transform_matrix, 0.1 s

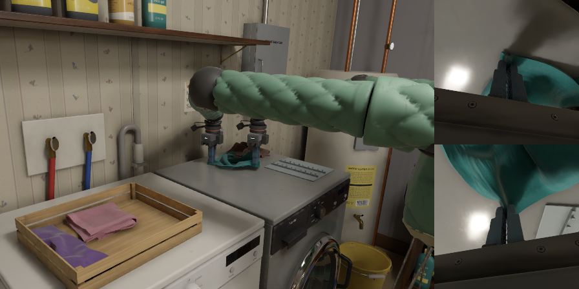R 761 -116 47, 0 0 -100, 30 -95 0, 4. L 939 -44 24, 0 0 -100, 23 -97 0, 4. Base. Camera 36 944 449, 64 -72 -26, -74 -67 4
right matrix: 0.955 0.297 -0.003 0.761 0.297 -0.955 -0.002 -0.116 -0.003 0.001 -1.000 0.047; gripper: 0.004
left matrix: 0.974 0.226 0.002 0.939 0.226 -0.974 -0.002 -0.044 0.002 0.002 -1.000 0.024; gripper: 0.004
base: 0.000 0.000 0.000

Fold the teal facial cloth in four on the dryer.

right matrix: 0.952 0.305 -0.004 0.756 0.305 -0.952 -0.001 -0.116 -0.004 0.000 -1.000 0.054; gripper: 0.005
left matrix: 0.968 0.252 0.001 0.936 0.252 -0.968 -0.001 -0.039 0.001 0.001 -1.000 0.044; gripper: 0.005
